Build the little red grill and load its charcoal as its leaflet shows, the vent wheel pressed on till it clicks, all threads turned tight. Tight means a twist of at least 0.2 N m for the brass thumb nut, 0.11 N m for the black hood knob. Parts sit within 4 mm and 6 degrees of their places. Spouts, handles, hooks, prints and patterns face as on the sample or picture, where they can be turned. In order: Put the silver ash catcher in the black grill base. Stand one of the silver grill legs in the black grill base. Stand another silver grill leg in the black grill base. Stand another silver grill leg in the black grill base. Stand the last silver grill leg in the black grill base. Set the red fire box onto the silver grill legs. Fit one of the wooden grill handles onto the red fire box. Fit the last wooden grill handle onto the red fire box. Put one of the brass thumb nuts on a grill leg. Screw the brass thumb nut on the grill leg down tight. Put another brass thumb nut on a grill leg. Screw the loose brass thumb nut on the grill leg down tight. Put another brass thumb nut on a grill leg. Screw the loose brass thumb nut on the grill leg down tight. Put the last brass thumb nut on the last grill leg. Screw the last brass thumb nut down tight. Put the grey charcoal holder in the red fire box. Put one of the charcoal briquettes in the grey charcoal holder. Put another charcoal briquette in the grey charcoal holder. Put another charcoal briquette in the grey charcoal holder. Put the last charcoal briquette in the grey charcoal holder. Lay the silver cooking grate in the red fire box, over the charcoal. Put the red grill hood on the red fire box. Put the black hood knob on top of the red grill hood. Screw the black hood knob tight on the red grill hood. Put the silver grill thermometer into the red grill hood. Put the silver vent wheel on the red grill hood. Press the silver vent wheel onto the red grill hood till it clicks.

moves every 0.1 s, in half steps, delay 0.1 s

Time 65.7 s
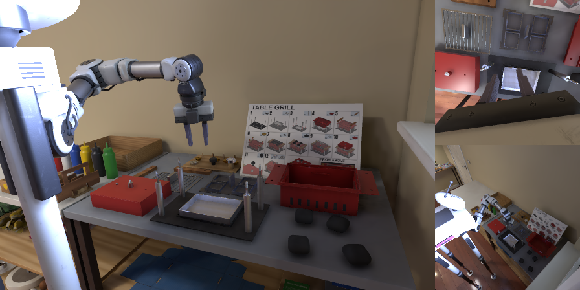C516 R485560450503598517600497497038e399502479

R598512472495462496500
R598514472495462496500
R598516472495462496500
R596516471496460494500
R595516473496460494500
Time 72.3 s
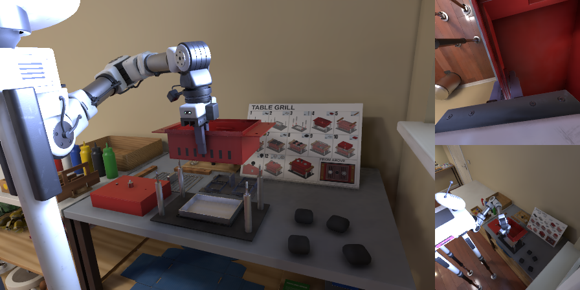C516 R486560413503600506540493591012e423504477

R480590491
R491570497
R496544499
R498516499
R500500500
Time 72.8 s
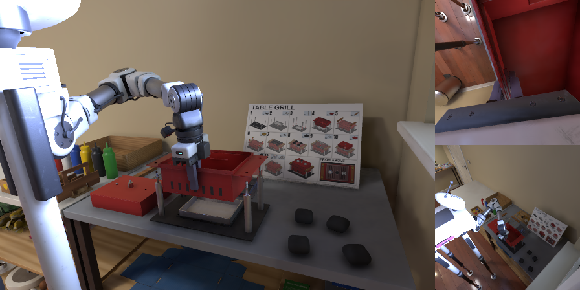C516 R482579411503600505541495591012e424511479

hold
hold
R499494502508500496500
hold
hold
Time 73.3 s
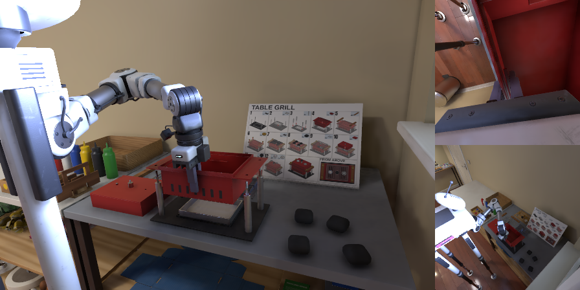C516 R481579411504600506541493591012e424510478

R500494500505500498500
hold
hold
R502504501507500498500
R502514501508500496500
R501518503e507514505
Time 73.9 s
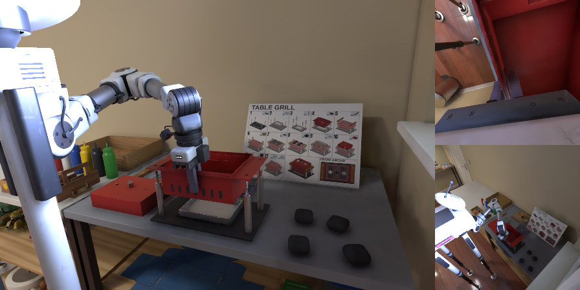C516 R482581411504600507541492591012e426511478

R499518502e504518506
R499524502e508512503
R500532500e511508500
R500532500e510510502
R500526500e511506500
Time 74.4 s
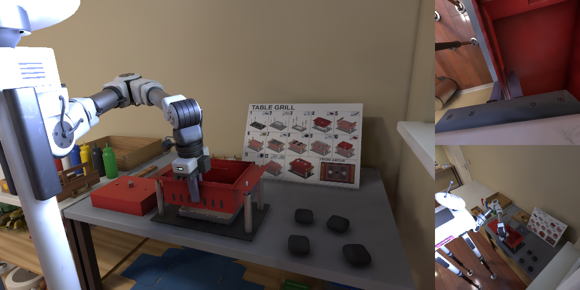C516 R482589411505600508541491591012e427516479

R500512500e509500499
Re507496498
Re501492498
Re503490499
hold
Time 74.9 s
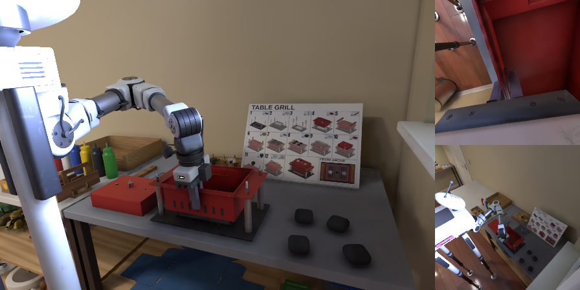C516 R482592411504600508541491591012e428517479

R499500502500500500519
hold
hold
hold
hold
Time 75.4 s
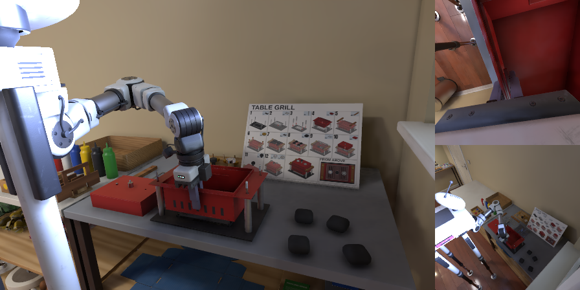C516 R482592411504600507541492591012e427518479

hold
hold
hold
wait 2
R500478500
R500454500
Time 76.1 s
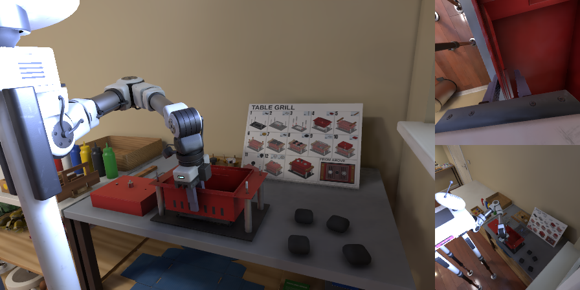C516 R482592411504600508541491591031e427517479

R501422498
R500402500
R498390512
R495394530499500502514
R492420563497500501500
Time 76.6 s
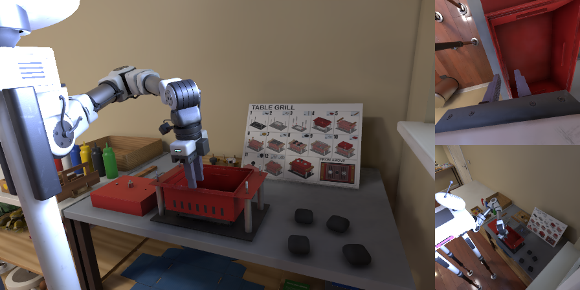C516 R482573412505600508541491591031e423508478

R487454595
R484490615497500503500
R482512619497500503500
R484528615
R484534615497500501500
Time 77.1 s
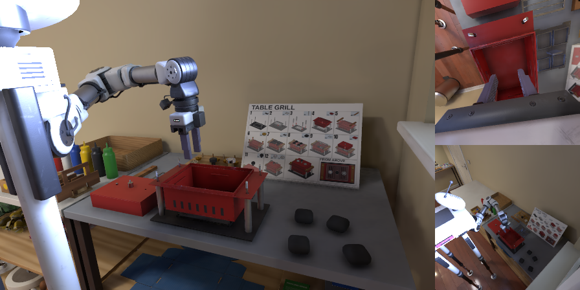C516 R479563434503600505541494591045e402510481

R484538615
R484538615499500502500e444544501
R484538613499500502500e456538499
R485538612
R485538612497500501500
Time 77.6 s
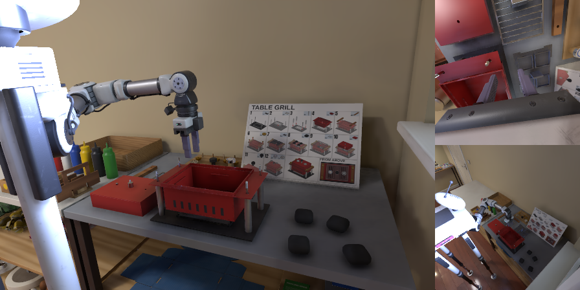C516 R475572463503600503542496591045e387520482

R485538612
R484538613497500501500
R485538612
R485542612497500501500
R486544608
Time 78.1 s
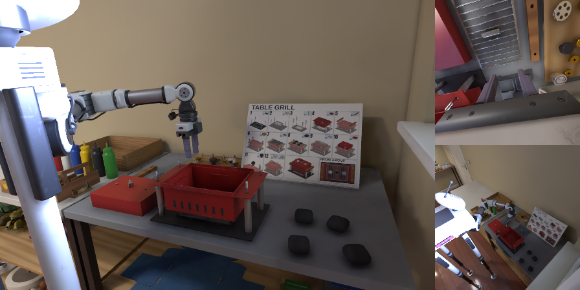C516 R472582494502600501542498591045e381528482

R487548600
R488548585500500500500
R494544557
R497536531
R500522511
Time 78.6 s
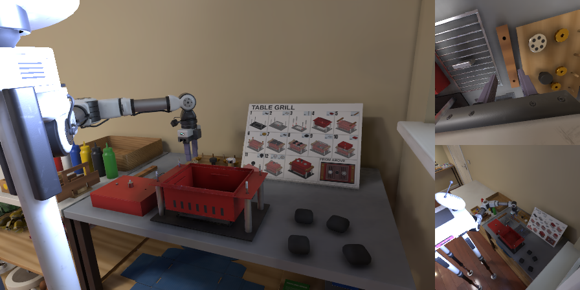C516 R469594515501600499542500591045e384533482

hold
R502498501500500500500
hold
hold
hold
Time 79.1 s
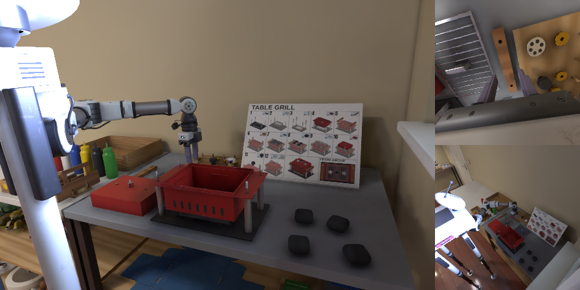C516 R469595516501600499542500591045e385534483

hold
R501514498
R501528498
R501540498
R500544500
R500538500
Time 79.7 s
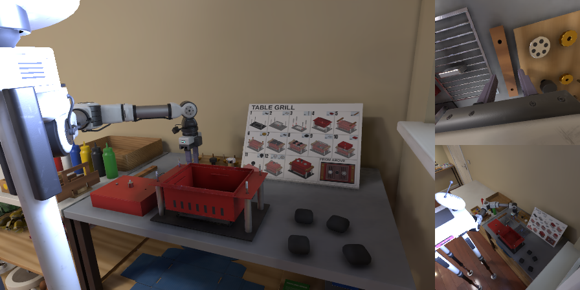C516 R469601515501600499542500591045e385536483

R500526500
R500512500
hold
hold
R500500500499500502460
R500500500499500502460e503508499
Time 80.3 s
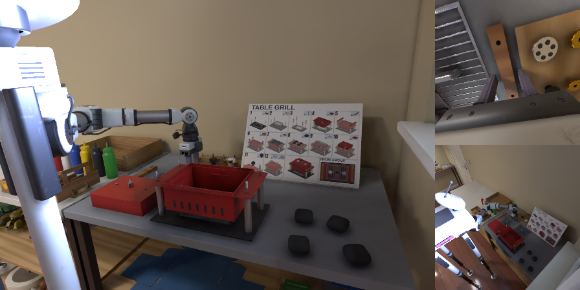C516 R469606515501600499542500591045e385539482

R500500500500500500460e500506500
Re498506499
R498502499502500501468
R500500500
hold
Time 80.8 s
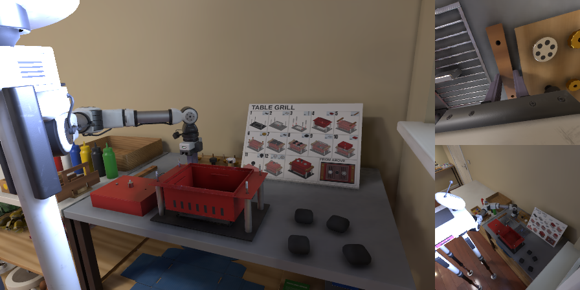C516 R469606516501600500542500591025e385540482

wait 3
R500480500500498500500
R501456498500494500500
R505424493500482500500
R511408483500472500500
R519400464500464500500
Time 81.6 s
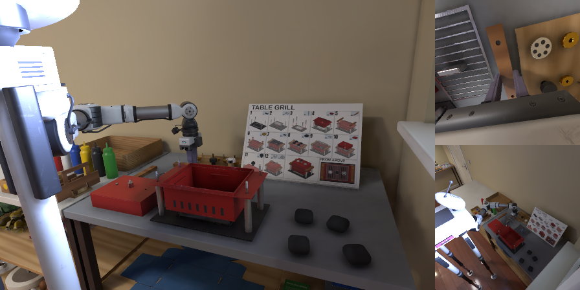C516 R469598515501600500537500593025e385536482

R531406445500460500500
R539420427500460500500
R545436416500460500500
R550452410499460502500
R554462405498458499500
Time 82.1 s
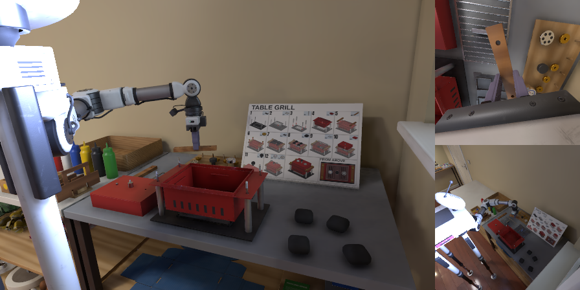C516 R478575498501600501501499600025e390523483

R553472400498458499500
R554476398500458500500
R556478399500460500500
R556478399500460500500
R553478400498460499500
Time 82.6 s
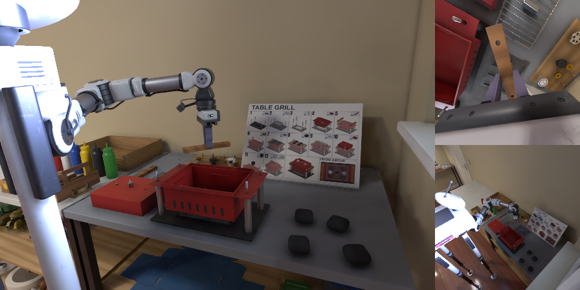C516 R491569473500600500466500594025e403516483

R554478398498458499500
R556478399500458500500
R556478399500458500500
R554478398500460500500
R554480398499460497500
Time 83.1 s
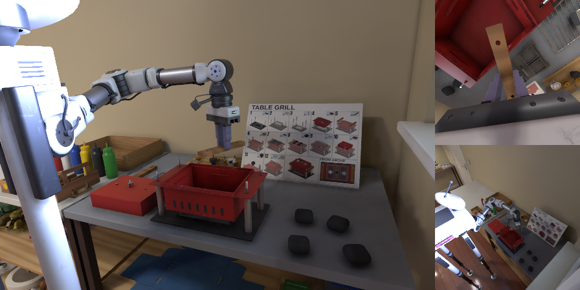C516 R505563448500600500435500576025e422509479

R554482398499460497500e582480468
R553486400500458500500
R552492404500462500500
R546500415500466500500
R533512440499476497500
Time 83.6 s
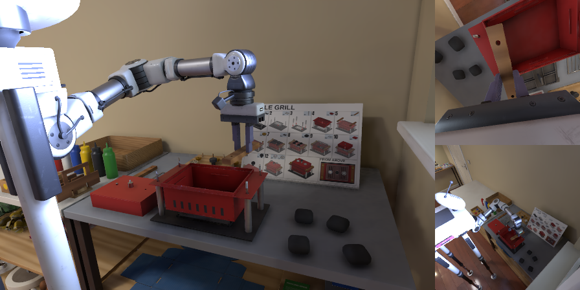C516 R516560425500600499415500553025e439504471

R519520466498484499500
R507516488
R503506497
hold
hold
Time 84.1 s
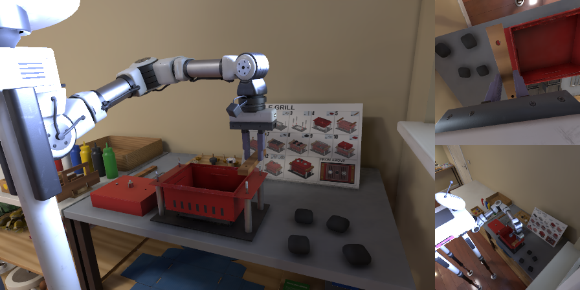C516 R521563416500600499409501541025e446504467

hold
R498514499
R498528499
R500532500
R500526500501500498500
R501522498
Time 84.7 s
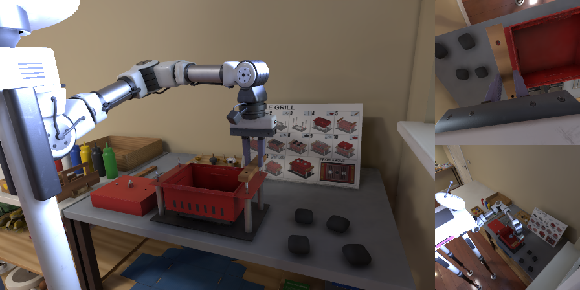C516 R521568416500600499409501542025e446506468

R500522500
R500528500
R500534500
R500534500
R500528500
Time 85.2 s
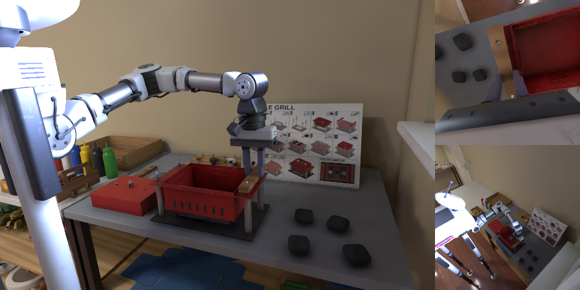C516 R521575416501600499409501542025e447509469

hold
hold
R500502500
hold
hold
R500502500500500500510
R500502500500500500504
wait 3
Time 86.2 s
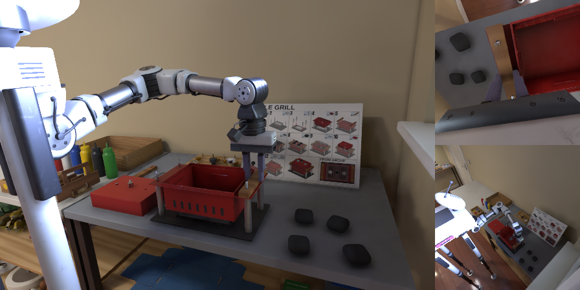C516 R521577416501600499409501542027e447510469

hold
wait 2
R499480504
R492462510
R474450535
R457454561500500500515
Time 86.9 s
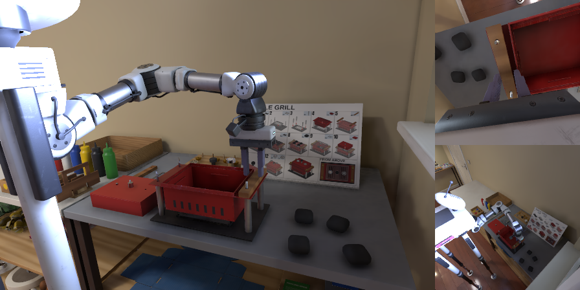C516 R519571419501600499409501542029e444508470

R442466583e414494537
R437478592
R433490597
R433494597
R431498596
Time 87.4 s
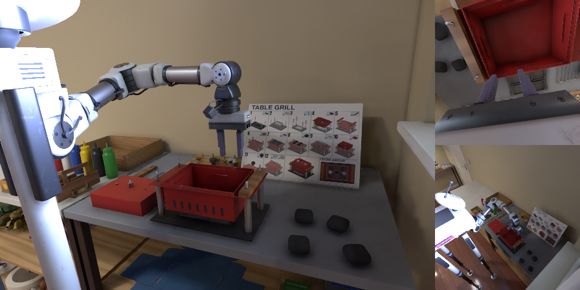C516 R505566439501600499409502542044e425507477

R432502594
R430504594
R429506591
R423510589
R422516586e409522499
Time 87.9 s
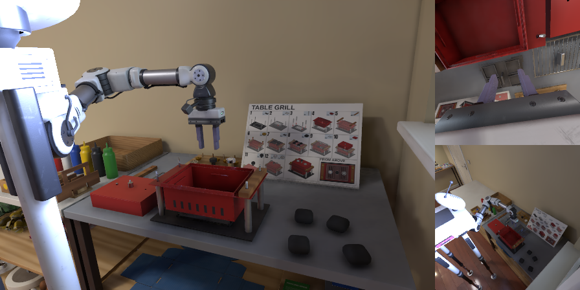C516 R488567462501600499409502542044e401509481

R419520583e410526495
R418522579
R413526575501502503500
R412528572
R411532570
